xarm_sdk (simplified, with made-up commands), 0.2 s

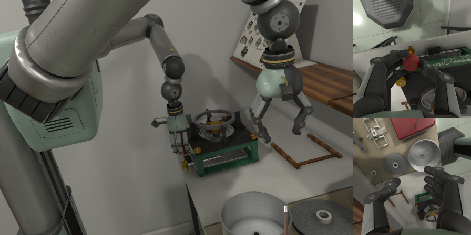R 523 -220 1144, 0 0 -100, -96 27 1, 51, tips 0 -35 145, 23 33 146, 0 34 147, -23 33 147. L 347 209 920, 0 0 -100, 26 97 0, 30, tips 0 22 145, 23 -15 145, 0 -26 147, -23 -14 145. Base. Camera 243 -747 1448, 10 92 -38, 97 -17 -17
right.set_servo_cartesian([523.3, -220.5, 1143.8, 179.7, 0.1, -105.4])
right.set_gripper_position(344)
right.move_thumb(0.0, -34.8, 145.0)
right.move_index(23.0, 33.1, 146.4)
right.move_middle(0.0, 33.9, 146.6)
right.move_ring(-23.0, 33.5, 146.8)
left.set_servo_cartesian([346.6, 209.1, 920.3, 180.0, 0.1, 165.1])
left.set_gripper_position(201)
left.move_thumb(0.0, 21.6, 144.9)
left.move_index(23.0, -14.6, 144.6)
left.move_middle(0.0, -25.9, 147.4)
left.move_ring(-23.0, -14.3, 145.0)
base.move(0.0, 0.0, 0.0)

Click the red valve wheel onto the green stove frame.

right.set_servo_cartesian([523.5, -220.4, 1143.7, 179.7, 0.1, -105.4])
right.set_gripper_position(348)
right.move_thumb(0.0, -35.1, 145.1)
right.move_index(23.0, 33.0, 147.1)
right.move_middle(0.0, 33.6, 146.5)
right.move_ring(-23.0, 33.6, 146.1)
left.set_servo_cartesian([346.6, 209.6, 913.6, 180.0, 0.1, 165.2])
left.set_gripper_position(97)
left.move_thumb(0.0, 14.6, 142.9)
left.move_index(23.0, -14.7, 144.6)
left.move_middle(0.0, -12.5, 143.5)
left.move_ring(-23.0, -15.3, 145.0)
base.move(-0.1, 0.1, 0.0)
